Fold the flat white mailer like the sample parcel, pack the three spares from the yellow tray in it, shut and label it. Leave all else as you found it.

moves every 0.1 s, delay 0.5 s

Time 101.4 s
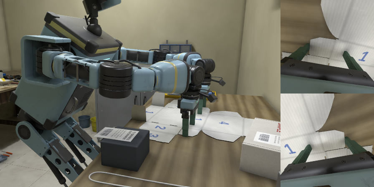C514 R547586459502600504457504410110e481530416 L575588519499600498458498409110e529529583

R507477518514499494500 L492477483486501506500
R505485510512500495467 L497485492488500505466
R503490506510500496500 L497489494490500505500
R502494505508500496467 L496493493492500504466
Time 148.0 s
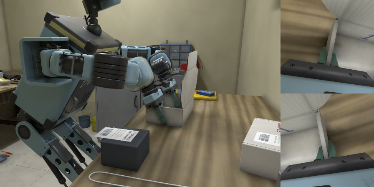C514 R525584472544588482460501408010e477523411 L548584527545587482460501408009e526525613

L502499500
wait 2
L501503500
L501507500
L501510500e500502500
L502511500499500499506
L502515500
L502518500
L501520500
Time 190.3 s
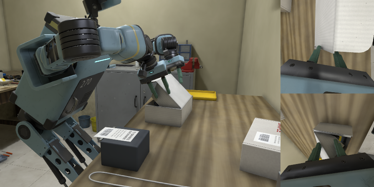C514 R520558476542589519410538520043e461503399 L542560528514589458423537552042e520517628

hold
hold
R493488482499501502506 L506499514500499504503
R486474467498503503524 L511499527501497509512
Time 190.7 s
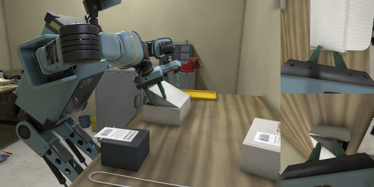C514 R518562477541589519410537520043e461505399 L540564529514589458423537552042e520519629

R488457473497505505500e476479492 L509501522501493517500
R493446489495507507525e495467508 L504503507502491522506
R498441499493508509500e510465518 L504507493502491523500
R501443506493508509510e520472524 L505509485502493519500
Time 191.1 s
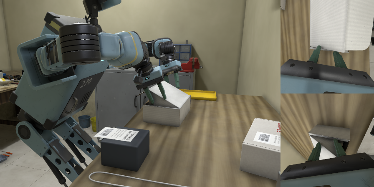C514 R517560474540590518409537521045e458505397 L541563531513590458422535552046e519519630

R510457522494507508500 L503506488501496511500
R519474538495507507500
R526487549496506506500 L501499500
R528494552496505505500
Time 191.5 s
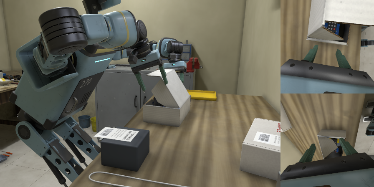C514 R513539467533594509408530527085e454493398 L544565536491591461410509542060e520521629

R528499551496504505500e535488560
R526500549497504504500
R520502539
R512505526499501500500
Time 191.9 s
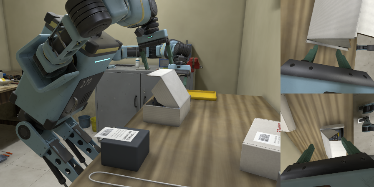C514 R520526481523597499409522534090e470484417 L544566533483591461408500539060e522522624

R506503512
R502501503
hold
hold
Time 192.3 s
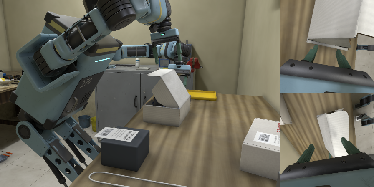C514 R531525501516598493409517538090e483481440 L545566533483591461408500539060e522521624

R500500500
hold
hold
R497515501 L498507497
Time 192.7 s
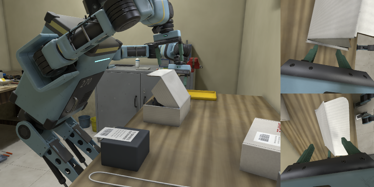C514 R532526504516598493409518539090e484481444 L544566532483591461408500539060e522522624

R494529501501499501500 L496513494500499500500
R495527501 L497515495
R495517501 L499513498
R494517503 L500510501
R494524503
R496527502e502507497
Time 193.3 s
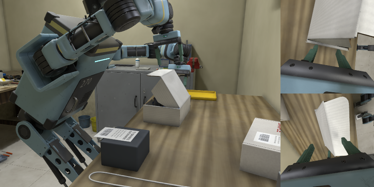C514 R531531505516598493409518538090e485484442 L544568532483591461408500539060e522523624

R498527501
R500527500
R502529499
R502528499
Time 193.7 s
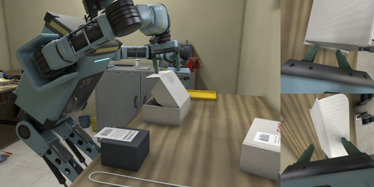C514 R529540506516599494409517538090e486487441 L543570531483590460408500538060e522524624

R501528500
R499527501
R496525502500499499505
R491513504
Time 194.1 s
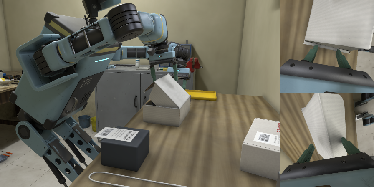C514 R527551506515599494409516538091e488491440 L543570531483590460408500538060e522524624

R486502506
R487505506e500497503
R492512504
R496516502
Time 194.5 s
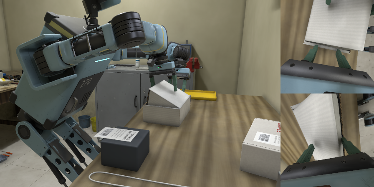C514 R527563506515599494409516538091e490497440 L543570531483590460408500538060e522524624

R498516501
R500513501
R500511500
R500507500
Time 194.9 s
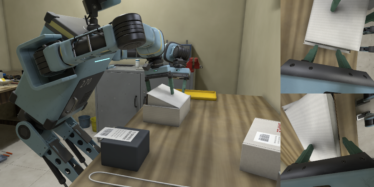C514 R523565508517598493409518538097e490496441 L543570531483590460408500538060e522524624

hold
R500506500
hold
R500503500 L500507501e500498500
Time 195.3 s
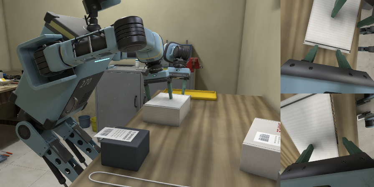C514 R522571508517598493409518538096e491499441 L543570531483590460408500538060e522524624

R499488499 L501496504e499492503
R498471497 L503483508
R494463488 L506474515
R490466478e484480478 L508475520
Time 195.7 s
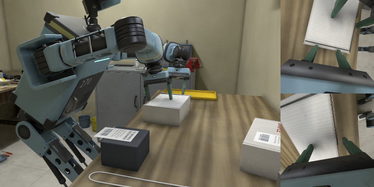C514 R522571508518598493410519538096e491499442 L543570531483590460408500538060e522524624

R487472472 L508484519
R486477471 L505490512
R489484476 L502496506
R493489484 L501498502
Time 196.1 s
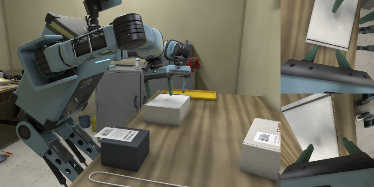C514 R521561506516598494409517538096e488494438 L545564534484591461408500538060e521520626

R496494492
R499498498
hold
hold
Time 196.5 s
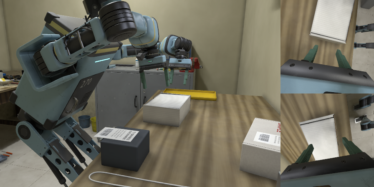C514 R515551495516599494409517538096e481489427 L547559540484591461408500538060e519519629

R500501500500501500500
hold
R500500500
hold
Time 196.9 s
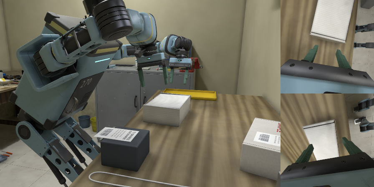C514 R514549493516599494409517538096e479488425 L547559540484591461408500538060e519518629

B499500500
B492502496
B479507490
B465513484
B453517479
B447519476
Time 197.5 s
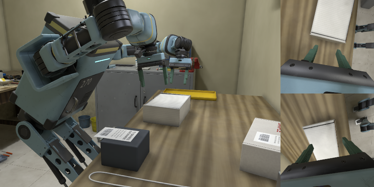C514 R514550493516599494409517538096e479488425 L547559540484591461408500538060e519518629

B446519476
B451517478
B460514482
B473510487
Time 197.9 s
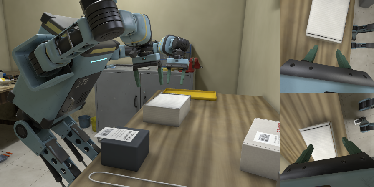C514 R504550495515599494411517541096e463488430 L538559541482591462409500541060e512518632

B488505494
hold
hold
hold
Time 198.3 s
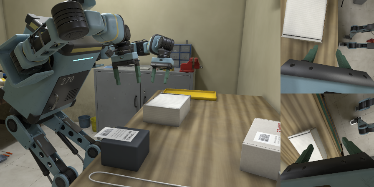C514 R481549503515599492414517547096e437488440 L518559547480591463412500548060e499518638

hold
hold
hold
hold
